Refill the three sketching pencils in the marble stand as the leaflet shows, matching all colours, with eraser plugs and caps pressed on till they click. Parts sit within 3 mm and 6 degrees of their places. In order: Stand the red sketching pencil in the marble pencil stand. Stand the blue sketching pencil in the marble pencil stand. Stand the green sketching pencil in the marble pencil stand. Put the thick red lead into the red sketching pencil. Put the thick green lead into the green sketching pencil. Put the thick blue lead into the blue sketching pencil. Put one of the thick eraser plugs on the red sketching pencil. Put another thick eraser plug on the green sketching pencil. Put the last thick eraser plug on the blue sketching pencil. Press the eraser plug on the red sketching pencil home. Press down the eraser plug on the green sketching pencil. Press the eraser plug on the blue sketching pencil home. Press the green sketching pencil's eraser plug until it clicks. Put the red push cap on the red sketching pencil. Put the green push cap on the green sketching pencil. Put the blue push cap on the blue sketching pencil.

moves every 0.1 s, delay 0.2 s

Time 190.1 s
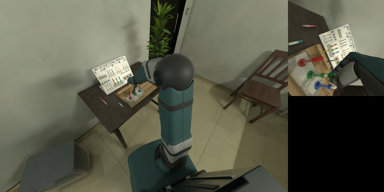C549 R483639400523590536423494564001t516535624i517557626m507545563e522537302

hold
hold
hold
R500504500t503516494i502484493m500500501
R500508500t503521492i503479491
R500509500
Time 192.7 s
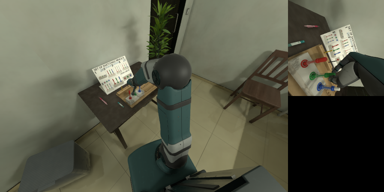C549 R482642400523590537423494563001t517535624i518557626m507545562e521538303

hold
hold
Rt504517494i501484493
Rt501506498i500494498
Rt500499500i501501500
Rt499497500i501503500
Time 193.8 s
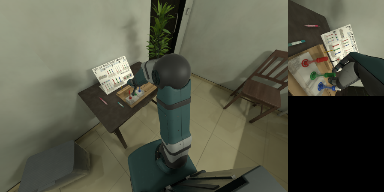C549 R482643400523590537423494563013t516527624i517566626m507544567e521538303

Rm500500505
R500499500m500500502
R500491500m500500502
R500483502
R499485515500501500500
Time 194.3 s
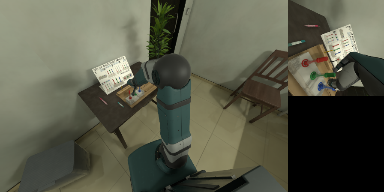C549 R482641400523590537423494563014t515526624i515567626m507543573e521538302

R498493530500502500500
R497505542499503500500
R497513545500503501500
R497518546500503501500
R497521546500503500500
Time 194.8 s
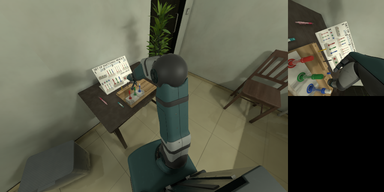C549 R481639413524591535425495566014t515526624i515567626m507543574e519543312

R497523545501502500500
R497524543502502500500
R497525543502502501500
R496527542501502501500
R496528539
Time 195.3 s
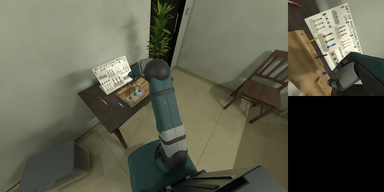C549 R480651437525591534428494569014t515526624i515567626m507543574e514559332

R497527533502501501500
R498524520
R499519508
R500511502501500500500
hold
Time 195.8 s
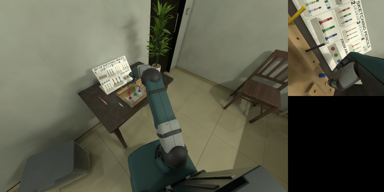C549 R478665453525591534430493571014t515526624i515567626m507543574e511575343

hold
hold
R500508500
R500516500
R500518500
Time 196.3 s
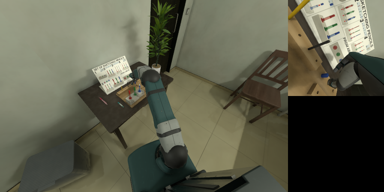C549 R478666453525590535430492571014t515526624i515567626m507543574e511576344

R500513500
R500507499
hold
hold
R500500500
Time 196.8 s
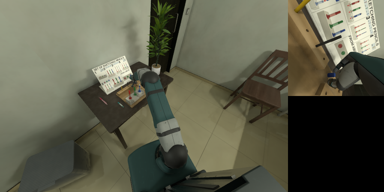C549 R478673453525590535430493571014t515526624i515567626m507543574e511579345

Rt499505500i500493500
hold
Rt500505500i501493499
Rt500504500i501493499
Rt501504500i501494500
Rt500504500i500499500
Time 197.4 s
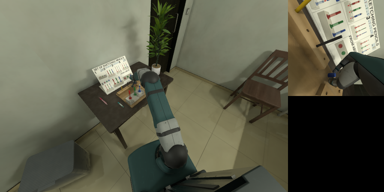C549 R478673453525590535430492571005t515532624i516560625m507544574e511579345

Rt500501499i500498499
Rt501505498i501494497m500500499
Rt501508497i502489496m500500497
Rt501509498
R500499500m500500497
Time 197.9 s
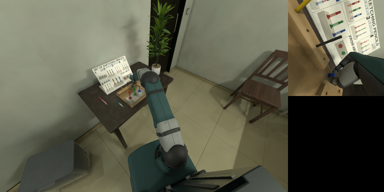C549 R478673453525590535430492571002t515534624i516557625m507544573e511579345

R500496500i501491497m500500497
R500491500m500500497
R500486500m500500497
R500484500
R500490500t501509497m500500497
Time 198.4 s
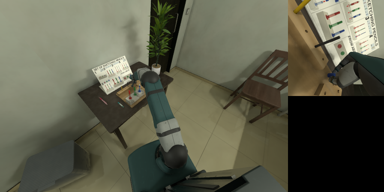C549 R478669453525590535430492571001t515534624i516557625m507544568e511577344

R500496500
Rm500500497
hold
R500498499m500501497
R502490495
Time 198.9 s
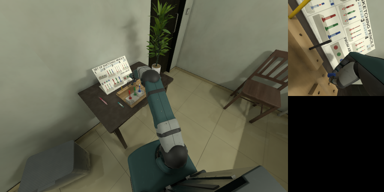C549 R478667453525590535430492571001t515534624i516557625m507544565e511576344

R504480490
R507471481499500500500
R509467472
R511466466499501500500
R513468464
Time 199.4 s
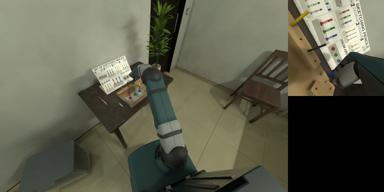C549 R480658447525590534430493571002t515534624i516557625m507545563e514564336

R514470464
R514471463
R514472462499500499500
R515474461
R515477462499500499500
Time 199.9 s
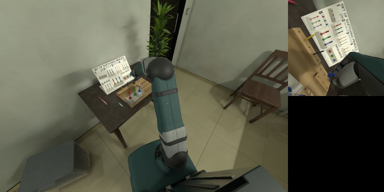C549 R487640426525590534430493571002t515534624i516557625m507545563e519546318

R514482466
R509494478
R504506490
R501508498
R501504500
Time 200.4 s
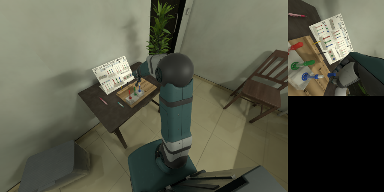C548 R493633412526590534430493571002t515534624i516557625m507545563e524538305

hold
hold
R500504498
R500507497500499500500
R500507499
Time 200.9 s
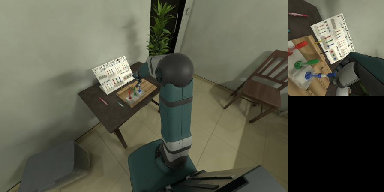C549 R493636411526590534430494571002t515534624i516557625m507545563e524539306

R500504502
R500504502500500500500
R500504501
R499504499
R499504497
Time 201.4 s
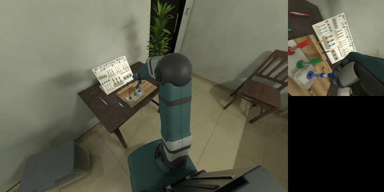C549 R493638411526590534430494571002t515534624i516557625m507545563e523539307

R499503498
hold
hold
hold
R500504500t500511496i502488496
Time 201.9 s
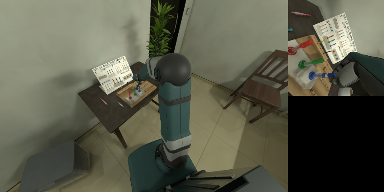C549 R493640411526590534429494571002t515534624i516557625m507545563e523540308

R500508500t501518493i503482492m500500501
R500509500t501520492i504480491
R500508499i504480491
R500507499t502520493m500500499
R500506500
Rt504519493
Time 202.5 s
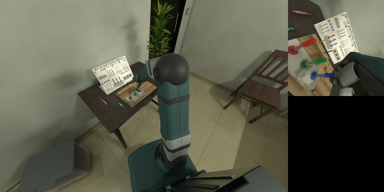C549 R493643411526590534429494571000t514535623i516556625m507545563e522541309

hold
hold
R501501499
R501498499
R500495500
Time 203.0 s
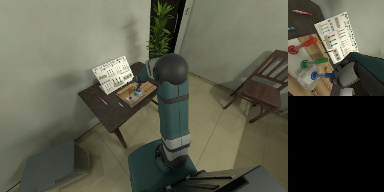C549 R492643411526590534429493571000t513535623i516556625m507545562e522541310

R500494500
R500495500
hold
hold
hold
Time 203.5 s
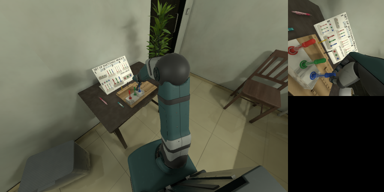C549 R493641411526590534429494571001t515535624i516556625m507545562e523540308

R501503500
R501506501
R501505501
hold
hold
hold
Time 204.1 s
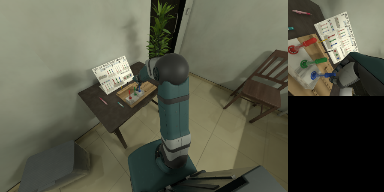C549 R493643411526590534429494571001t515535624i516556625m507545562e522541309

Rt503515495i503485494
Rt501505499i501495499
Rt500499500i500501500
Rt500497500i499503500
R500501500t500495500i499505500
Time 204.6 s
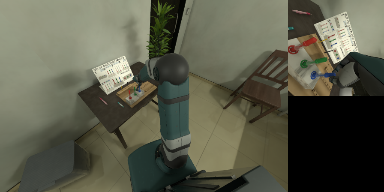C549 R493643411526590534429494571002t515534624i517557625m507545562e522541309

Rt500493500i499509500m500499505
Rt500495500m500499504
Rm499499507
R500498500m499500504
R500490500m499500506
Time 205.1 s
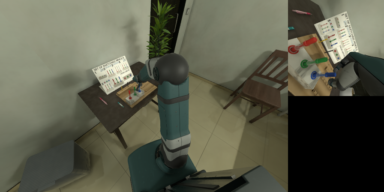C549 R493643411526590534429494571013t515527624i516567625m507544567e522541309

R500481498m500500505
R496475491500499500500m500499503
R491473484500497500500m500500502
R487474477500496500500
R485477474500495500500
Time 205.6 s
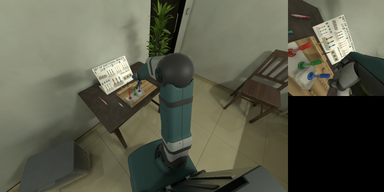C549 R490632406525590535428494569014t515526624i516567625m506543574e524537302

R487482477500496500500
R490487483500497500500
R495494491
R498498497
R499500500
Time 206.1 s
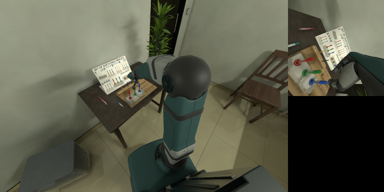C549 R486625398523590537424493564014t515526624i516567625m506543574e526534292

hold
hold
hold
hold
hold
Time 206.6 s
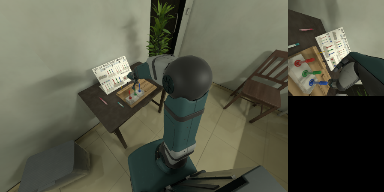C549 R485625397523590536424494565014t515526624i516567625m506543574e526534292

hold
hold
hold
hold
hold
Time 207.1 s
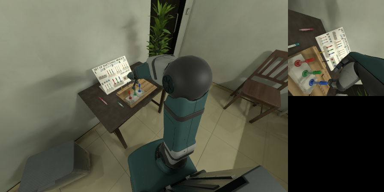C549 R485625398523590536424494565014t515526624i516567625m506543574e526534292

done
